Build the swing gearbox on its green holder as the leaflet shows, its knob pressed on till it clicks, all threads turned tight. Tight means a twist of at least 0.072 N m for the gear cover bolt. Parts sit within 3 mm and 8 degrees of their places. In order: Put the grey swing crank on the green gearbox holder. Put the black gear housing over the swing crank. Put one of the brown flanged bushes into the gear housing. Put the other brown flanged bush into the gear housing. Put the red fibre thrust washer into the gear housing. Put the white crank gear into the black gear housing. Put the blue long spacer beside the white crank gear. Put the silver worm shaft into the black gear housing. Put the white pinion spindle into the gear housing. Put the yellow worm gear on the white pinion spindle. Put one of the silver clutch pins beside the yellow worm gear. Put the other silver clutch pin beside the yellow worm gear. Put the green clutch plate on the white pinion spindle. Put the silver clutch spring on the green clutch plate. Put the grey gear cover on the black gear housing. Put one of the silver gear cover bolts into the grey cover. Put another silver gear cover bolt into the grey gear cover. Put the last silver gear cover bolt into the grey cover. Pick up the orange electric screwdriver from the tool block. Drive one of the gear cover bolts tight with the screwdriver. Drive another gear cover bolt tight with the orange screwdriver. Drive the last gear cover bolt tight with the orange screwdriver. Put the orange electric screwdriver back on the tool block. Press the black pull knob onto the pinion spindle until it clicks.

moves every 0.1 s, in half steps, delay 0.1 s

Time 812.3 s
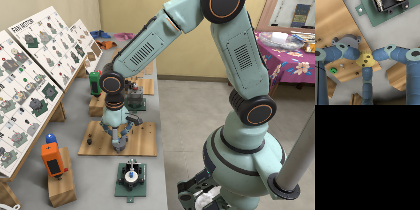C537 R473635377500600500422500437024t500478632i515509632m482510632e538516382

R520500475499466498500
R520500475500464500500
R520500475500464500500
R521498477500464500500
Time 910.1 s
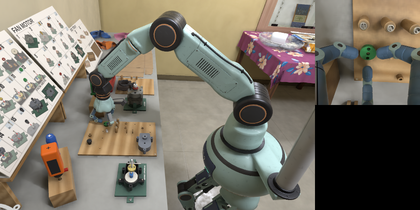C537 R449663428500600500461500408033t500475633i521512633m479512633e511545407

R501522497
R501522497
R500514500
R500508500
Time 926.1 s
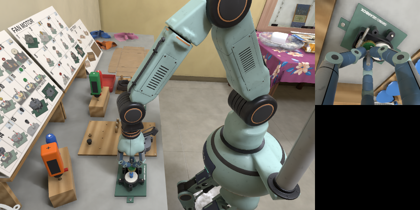C537 R487649361501600500503500400008t500489647i510507646m489507646e537517376

hold
hold
Rt500493499i505503500m495503500
Ri506503499m494503499
Rt500493498i506503499m494503499
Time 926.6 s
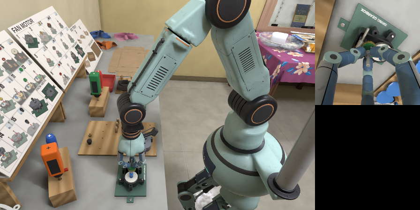C537 R487649361500600500503500400015t500484646i513508646m487508646e536517376

Rt500495500i503502500m497502500
Rt500499501i500500501m500500501
Rt500501501m501499501
Rt500502501i499499501
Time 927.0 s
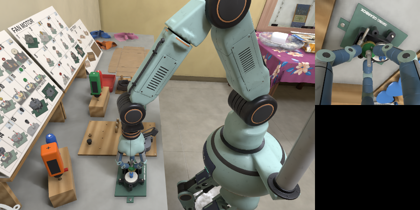C537 R487649361500600500503500400022t500481646i516510646m484510646e536517376

hold
hold
R500490500
R500480500
R500476500
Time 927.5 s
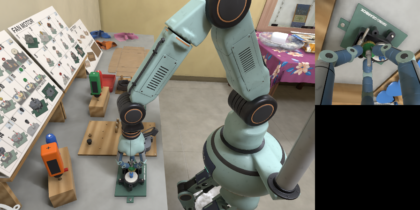C537 R487648361500600500503500400019t500482647i515509647m485509646e537517376

R500480500
R500490500
hold
hold
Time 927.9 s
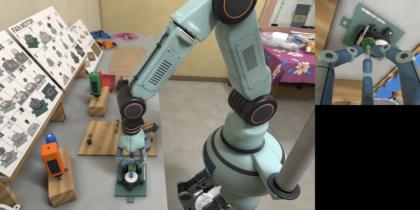C537 R487644361500600500503500400019t500482647i515509647m485509646e540515376

R500478500500502500500t500499494i504502487m496502487
R500456504500506500500t500496487
R506444527500514500500
R513444552500524500500t500496492i503502496m497502496
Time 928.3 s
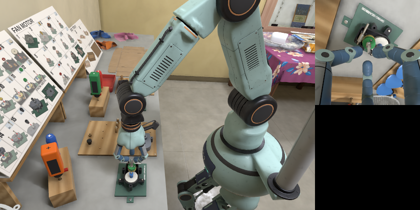C537 R487639361500600500501500400021t500482641i516509637m484509637e543513377

R520466576500530500500t500499497
R521488591500530500500t500501496
R522498596502530499500t500499500
R522500596502530499500
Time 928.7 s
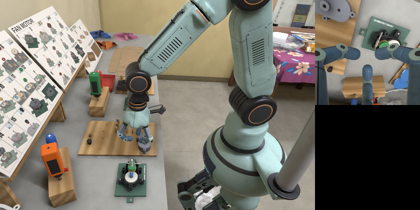C537 R491632377500600499481499402027t500479632i519511633m481511633e552508384

R522504596502530499500t500499501
R522514593502530499500
R518544568502530499500
R510574543503528501500
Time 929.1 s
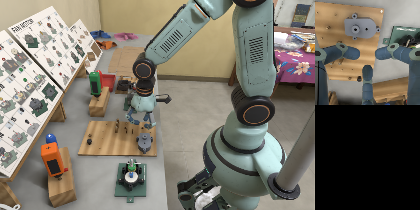C537 R495633397500600499459499409028t500478633i519511633m481511633e554507389

R505588520503528501500
R500582504502524499500
R502564499500514500500
R502542499501506502500
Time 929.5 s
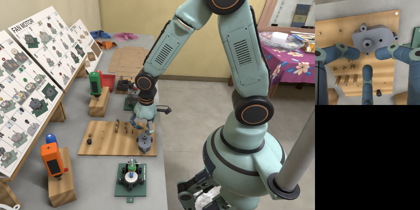C537 R497650403500600500441500419028t500478633i519511633m481511633e541514393

R502520499
R500504500
hold
hold
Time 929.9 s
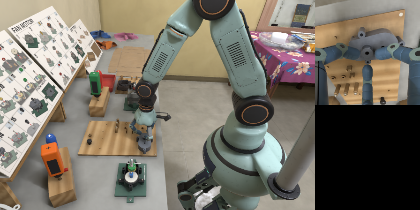C537 R497656403500600500439500421028t500478633i519511633m481511633e536517394

R500514500
R500526500
R498526501
R498518501
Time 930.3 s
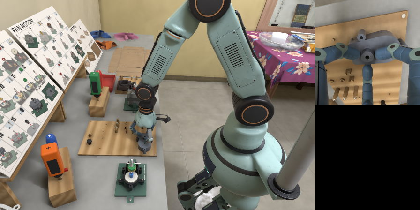C537 R497660403500600500439500421028t500478633i519511633m481511633e533519394

hold
R500502500
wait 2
Rt500505500i496497500m504497500
hold
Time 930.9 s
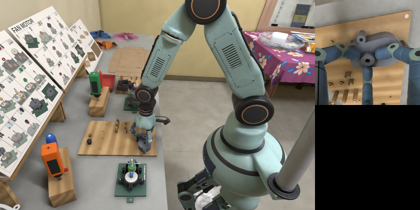C537 R497661403500600500439500421027t500478633i519511633m481511633e532520394

Rt500505500i496497500m504497500
Rt500504500i495498500m505498500
Rt500499500i499500500m505498500
Rt500500499i497498498m502499498
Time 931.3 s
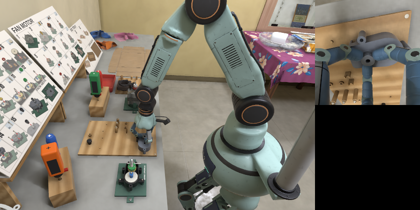C537 R497661403500600500439500421018t500482633i515509634m486508634e532520394

Rt500504497i493496495m506497495
Rt500506496i491495494m507496494
R500498500
R500492500m506497496
R500482500t500504498
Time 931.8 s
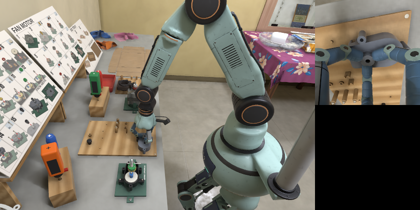C537 R497661403500600500439500421016t500484632i514508632m486507632e533520394

R500462500i493495495
R502440499
R499420498
R498410492i492495495m507497496
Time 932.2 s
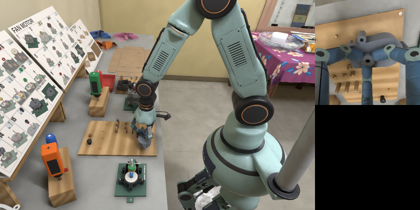C537 R497650403500600500439500421016t500484632i514508632m486507632e543513392

R491420468t500505497i491495494m508496495
R484442438t500506496i490494493m509496494
R478472416m510495494
R476492404
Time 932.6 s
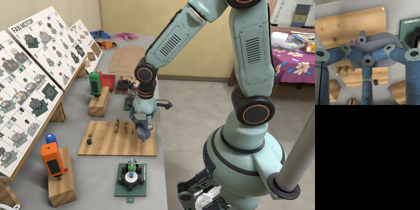C537 R494635394499600501439500421016t500484632i514508632m486507632e552508387

R477500401
R477500403
R477502405
R479502413
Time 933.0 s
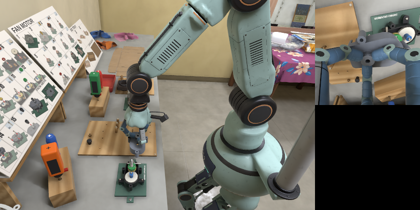C537 R490634375500600501439501421016t500484632i514508632m487507632e550509383

R484506435
R490508462
R496506484t500505497i491495494m508496495
R499502494t500504498i493495495m506497496
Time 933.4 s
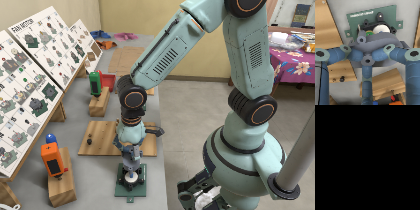C537 R487635360500600501439500421016t500484632i514508632m487507632e545512378

hold
hold
R502514503498500501500
R502526503498498501500
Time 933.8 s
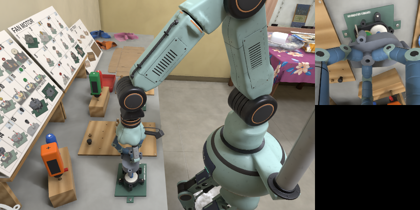C537 R487636359500600500439500421016t500483632i515507632m487507632e545512377

R501532502
R500534500
R500534500
R500534500
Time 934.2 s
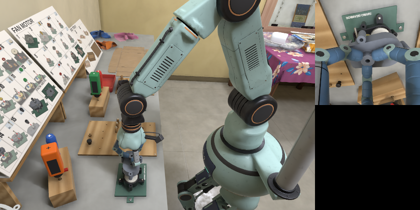C537 R487642360499600499439499420016t500483632i515507632m487507632e541514377

R500534500
R503532501
R502524499
R500516500
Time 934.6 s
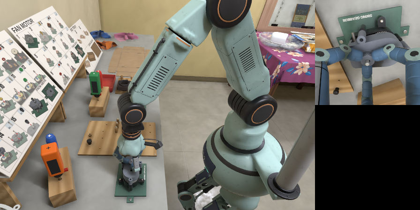C537 R487650360500600499439499420016t500483632i515507632m487507632e536518375

R500508500
hold
R500500500
hold
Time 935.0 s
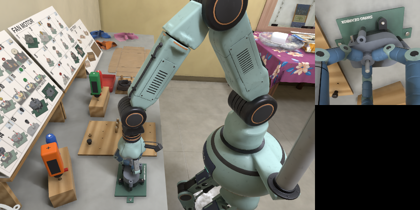C537 R487652360499600499439499420016t500483632i515507632m487507632e535519375

Rt500503498i495497497m505498497
Rt500501499i498499499m502499499
Rt500499500i501500500m499501500
Rt500497500i502501500m497502500
Rt500496500i504502500m496502500
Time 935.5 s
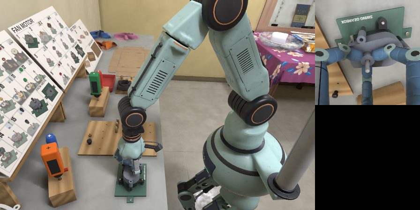C537 R487652360499600499439499420019t500482632i516508633m486507632e535519375

hold
Rm497502500
Ri501501500
Ri500501500
hold
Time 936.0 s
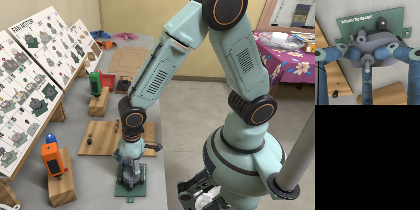C537 R487652360499600499439499420027t500478632i519510633m481510632e535519375

R500496500
R500482500
R500468500
R500464500
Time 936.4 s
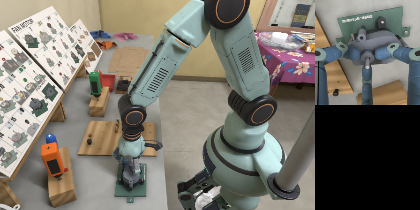C537 R487649360499600499439499420027t500478632i519511633m481510632e536518375

R500470500
R498482501
R500496500
hold
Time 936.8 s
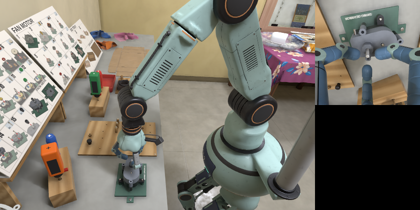C537 R487644360499600499439499420027t500478632i519511633m481510632e540515376

hold
R496482509t500505501i496498500m504498501
R489466525t500503499i495498498m504498498
R477474554500502500500t500504500i496498500m504499500
R465490581500504500500t500504498i494497497m506497497
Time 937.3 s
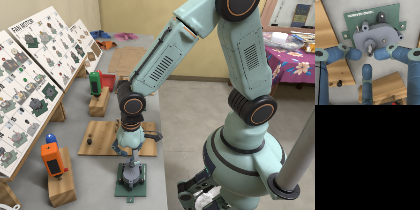C537 R485640364499600499439499420020t500482632i515509632m484509632e542513379

R461498593500504500500t500501501i500500501m501500501
R462500595502504499500t500503498i495497497m505497497
R460502596502504499500t500499501i502501501m498501501
R459500594i502501501m498501501
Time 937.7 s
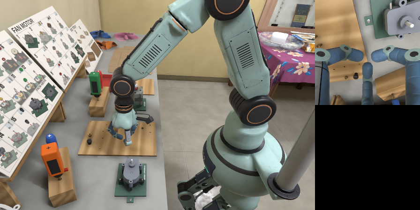C537 R478639382500600499437499422014t500484632i513508631m487507631e539515385

R460500596503504501500m497502502
R462502595503504501500
R461512593
R464524587500504500500
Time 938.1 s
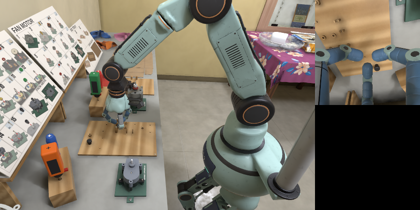C537 R469639402500600499435499424017t500483632i514509632m486508632e533519392

R476550559
R489570529503502501500
R496564509503502501500
R498544501
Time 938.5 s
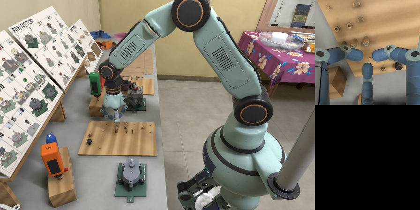C537 R463649416501600499434500425018t500483632i515509632m485509632e524528399

R500522500
R502508499
hold
hold
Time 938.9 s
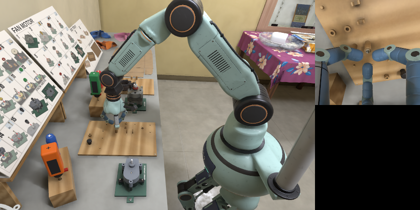C537 R463655416500600500433500426018t500483632i515509632m485509632e521531400

R502510499
R502520499
R499520498
R499514498
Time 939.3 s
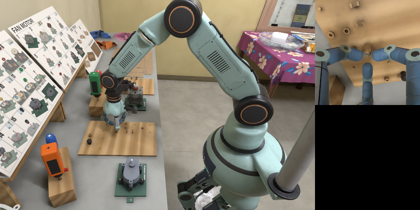C537 R463657416500600500433500426018t500483632i515509632m485509632e520532400

R500508500
hold
hold
hold
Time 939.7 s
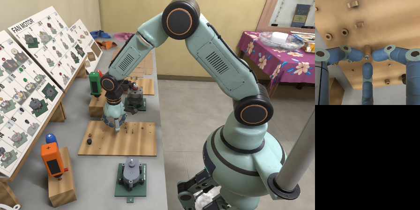C537 R463659416500600500433500426018t500483632i515509632m485509632e519533400

Rt500505500i496498500m504498500
hold
Rt500505500i496498500m504498500
Rt500504500i496497500m504497500
Rt500504500i496497500m504497500
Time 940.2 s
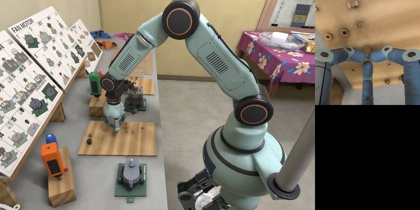C537 R463659416500600500433500426008t500489632i511507632m489507632e519533400

Rt500504500i496497500m504497500
Rt500499500i496498500m504498500
Rt500501498i498499498m502499498
Rt500504497i495497496m505498496
hold
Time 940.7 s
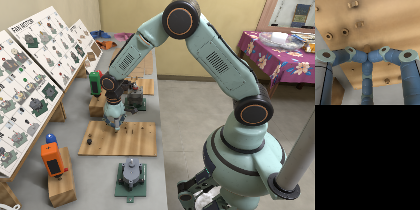C537 R463659416500600500433500426003t500490633i508504633m492504633e519533400

R500498500i495497496m505497496
R500492500i494497495m506497495
R500474500t500505497i494496495
R500450500
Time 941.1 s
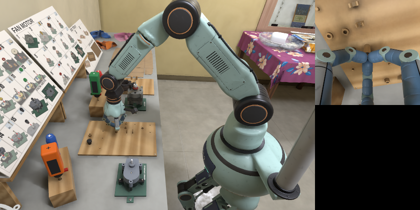C537 R463656416500600500433500426003t500491633i508505633m492505633e520531400

R506434490500502500500
R516428471500506500500
R528442448500510500500
R541470426500512500500
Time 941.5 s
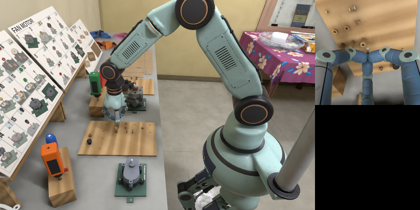C537 R465644412499600500431500428003t500491633i508505633m492505633e527525397

R547492416499510498500
R548498414499510498500
R550500413499512498500
R548500414500510500500
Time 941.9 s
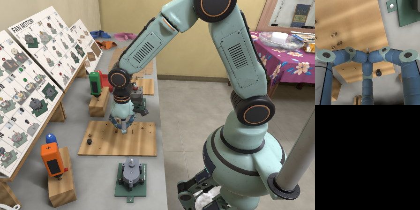C537 R476641393500600500425500434003t500491633i508505633m492505633e535517389

R548500414500510500500
R550500413499510498500
R547500416497510499500
R546500419497510499500
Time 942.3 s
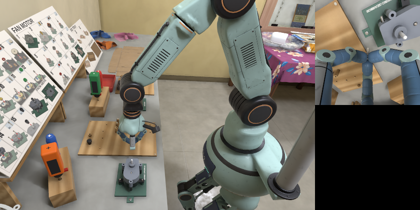C537 R487641374500600501420500440003t500491633i508505633m492505633e542513382

R537502436499508498500
R525506454
R511506475
hold
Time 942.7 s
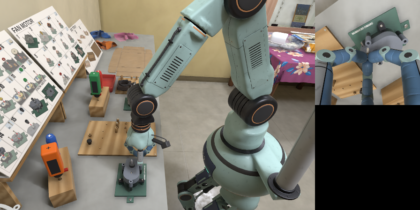C537 R494642361500600501417500444003t500491633i508505633m492505633e545512377

hold
R500500500
hold
R503502501
R507506501
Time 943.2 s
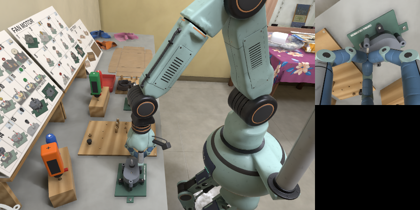C537 R494643361500600500417500444003t500491633i508505633m492505633e545512377

R507508501
R503508501
R500506500
R500506500
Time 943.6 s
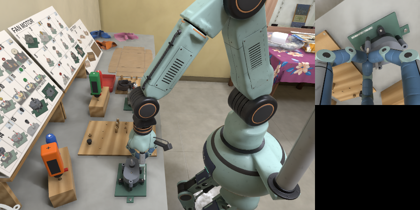C537 R496644361500600500417500444003t500491633i508505633m492505633e545512377

R500506500t500505496m505496496
hold
hold
hold
